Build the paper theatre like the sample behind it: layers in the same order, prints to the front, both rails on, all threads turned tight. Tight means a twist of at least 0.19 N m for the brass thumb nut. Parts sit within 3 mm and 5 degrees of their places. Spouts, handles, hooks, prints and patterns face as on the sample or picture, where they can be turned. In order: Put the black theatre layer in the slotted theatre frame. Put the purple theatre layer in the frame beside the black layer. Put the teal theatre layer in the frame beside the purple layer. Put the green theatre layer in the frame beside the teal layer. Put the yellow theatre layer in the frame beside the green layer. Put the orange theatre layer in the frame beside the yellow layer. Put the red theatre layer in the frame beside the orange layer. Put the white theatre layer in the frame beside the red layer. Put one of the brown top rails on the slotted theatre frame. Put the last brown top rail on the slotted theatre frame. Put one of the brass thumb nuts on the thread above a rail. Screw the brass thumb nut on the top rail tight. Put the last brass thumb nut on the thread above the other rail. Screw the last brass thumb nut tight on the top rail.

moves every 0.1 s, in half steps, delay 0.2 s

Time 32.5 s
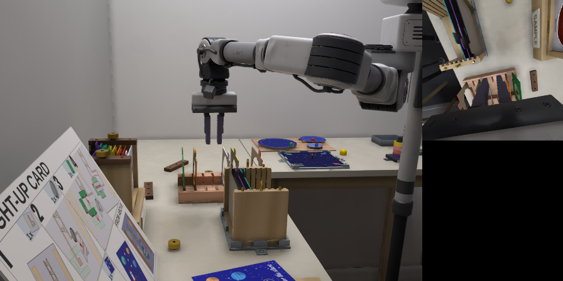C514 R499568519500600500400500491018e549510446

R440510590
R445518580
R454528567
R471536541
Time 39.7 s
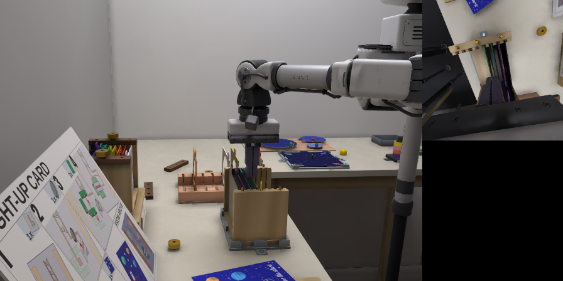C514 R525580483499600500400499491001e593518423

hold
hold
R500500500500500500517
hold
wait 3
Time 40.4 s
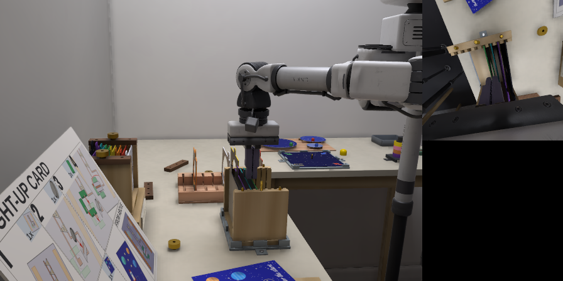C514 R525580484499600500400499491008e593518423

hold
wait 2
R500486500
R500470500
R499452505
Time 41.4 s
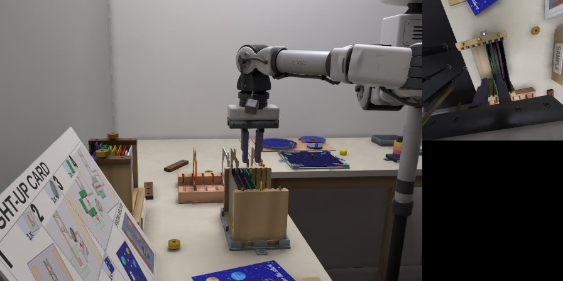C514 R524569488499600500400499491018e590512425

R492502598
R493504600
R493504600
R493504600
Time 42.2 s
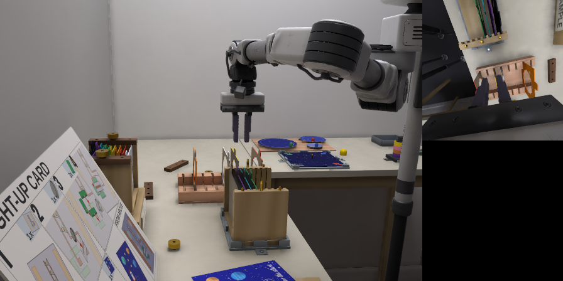C514 R521569532499600500400499491018e552504446

R494528567
R496534540
R499532517
R499520505
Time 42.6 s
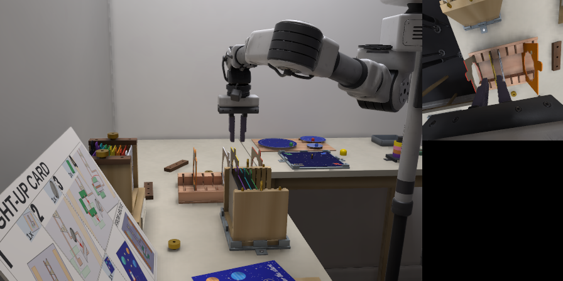C514 R520575546500600500400500491018e540505458

R501508502
R500502500
hold
hold
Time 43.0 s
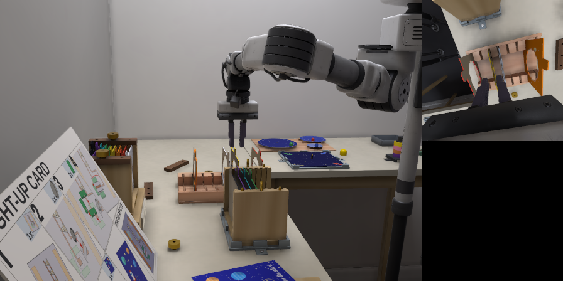C514 R520578547499600501400500491018e539507458

R500512500
R500522500
R500526500
R500522500
R500512500
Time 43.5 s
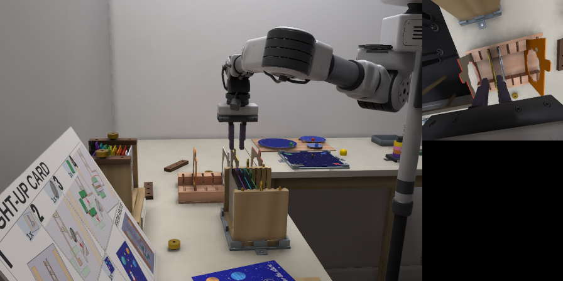C514 R520581547499600501400499491018e538508458

hold
R500500500498498501500
hold
R500500500500500500500
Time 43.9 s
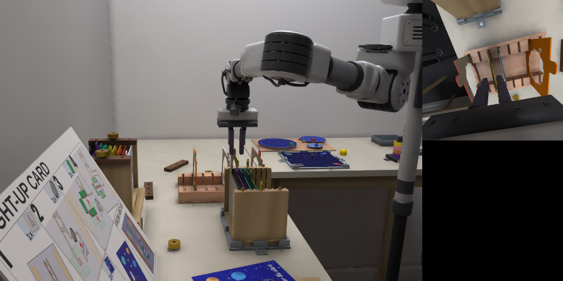C514 R520583547499600501400499491018e538509459

hold
R500500500500500500482
hold
hold
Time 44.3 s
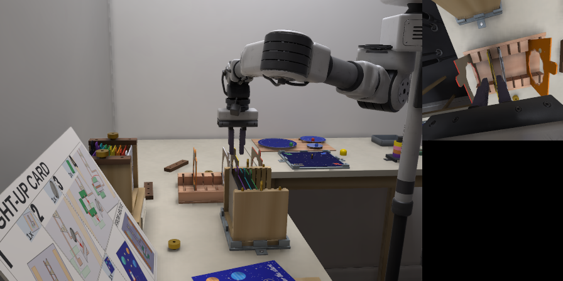C514 R520583547499600500400499491018e538509459

hold
hold
hold
R500498500
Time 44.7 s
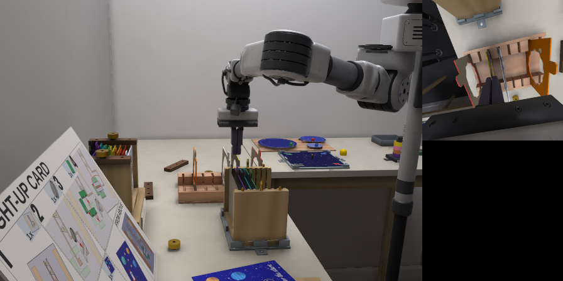C514 R520583547499600500400499491001e538509459

R499486498
R499470498
R500448500
R501430502
R500414500
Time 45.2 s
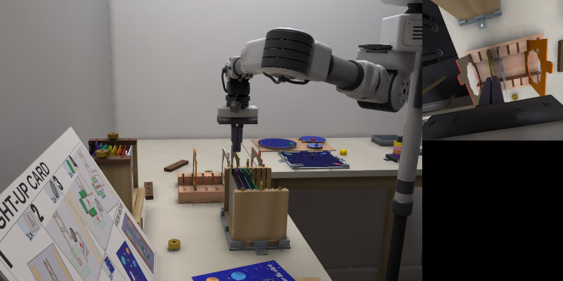C514 R520577547499600500400499491001e539506458

R500402500e515468498
R500396500e503494501
R500398496e503494501
R502410476
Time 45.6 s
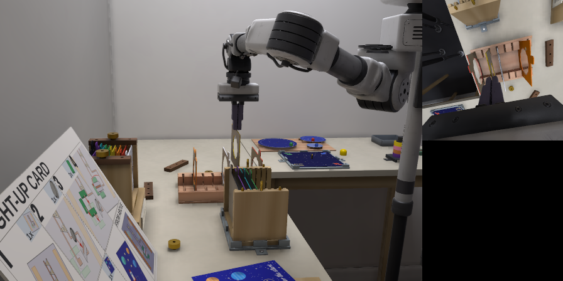C514 R520559547499600500400499491001e542500458

R507426449
R512450423
R511472407e569502433
R512488399e579508429
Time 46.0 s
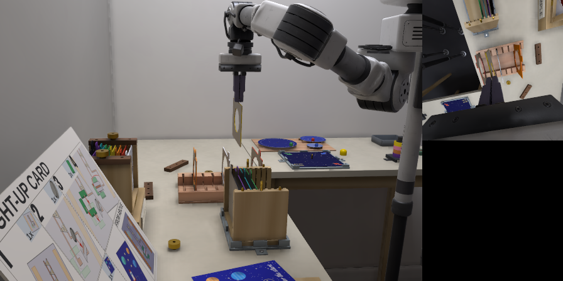C514 R521540539499600501400499491001e549498451

R513496398
R515500397e579528438
R513502398e586520446
R513502398e599502454
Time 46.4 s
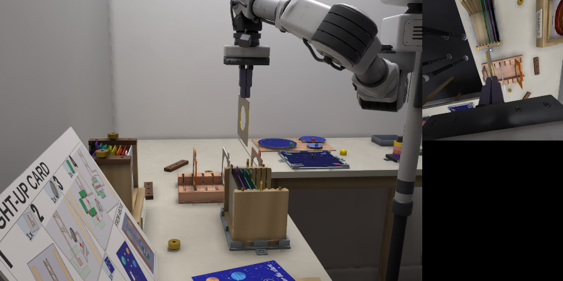C514 R524538517499600501400499490001e567502436

R513502398e601496462
R514502400e602492471
R513508406e593496479
R509524427e567512483
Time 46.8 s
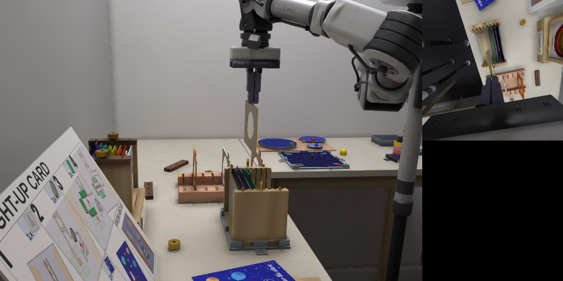C514 R527538495499600500400499490001e588502428

R506538452e538526486
R502544476e517526490
R500538493500500500500e506520494
R500524500
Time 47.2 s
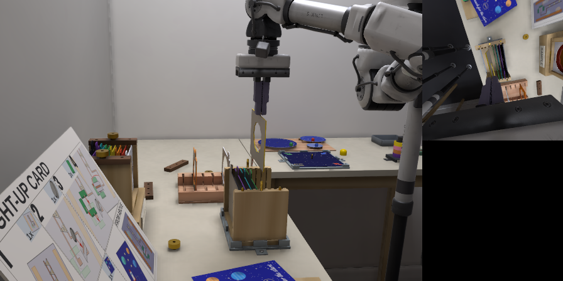C514 R529544480499600500400499490001e599506425

hold
hold
R500500500
hold
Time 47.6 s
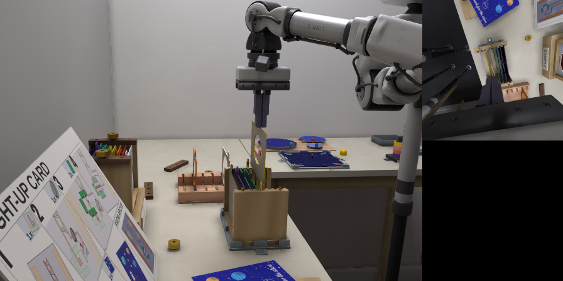C514 R529549480499600500400499490001e599508424

hold
R501506502
R501514502
R500516500499500498500
R500516500
R500524500
R500536500
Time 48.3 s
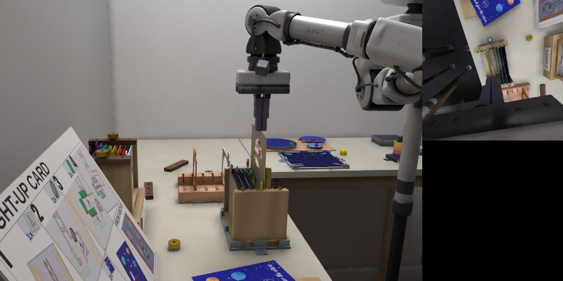C514 R529552480499600500400499491001e598509424

R500552500
R500566500
R498574501
R500574500
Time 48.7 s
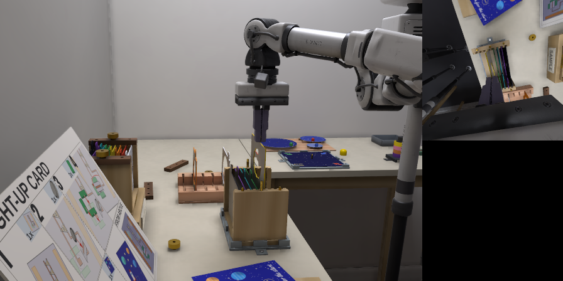C514 R529561480500600500400500490001e598514423

R500566500
R500554500
R500536500
R499522498
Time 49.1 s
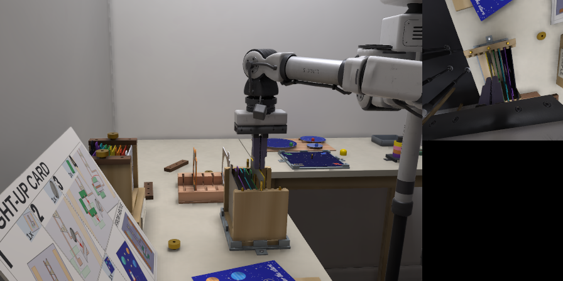C514 R528577480500600500400499491001e598521422

R499510498
hold
R500502500
hold
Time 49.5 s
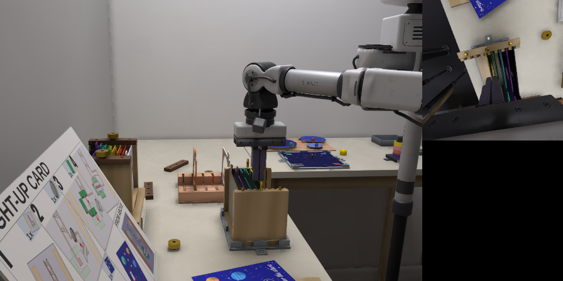C514 R528580480499600500400499491001e598522422

R500502500500500500517
hold
hold
hold
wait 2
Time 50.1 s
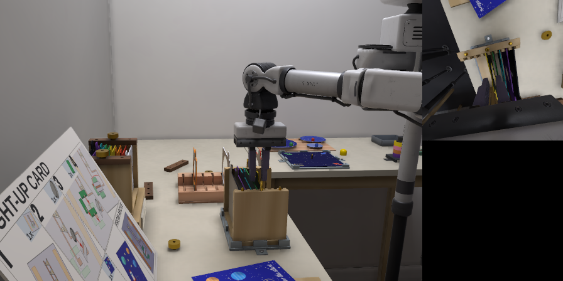C514 R528580480499600500400499491018e598523422

R500484500
R498464501
R496442505
R491432517
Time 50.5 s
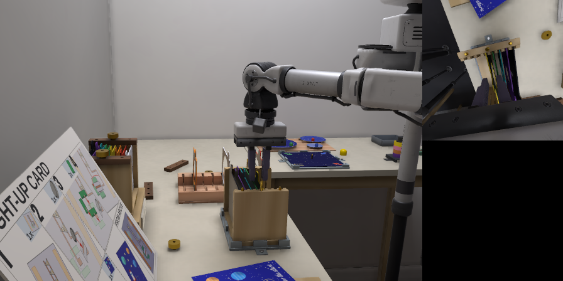C514 R528578480499600500400499491018e598521422

R470450546
R449478575
R440498590
R439506593
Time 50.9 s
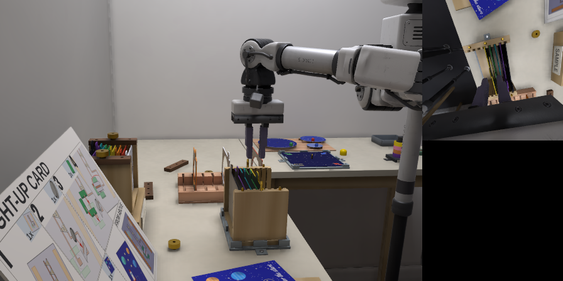C514 R524566487499600500400499491018e586514425

R439506593501500502500
R439506593
R439506593
R439508593
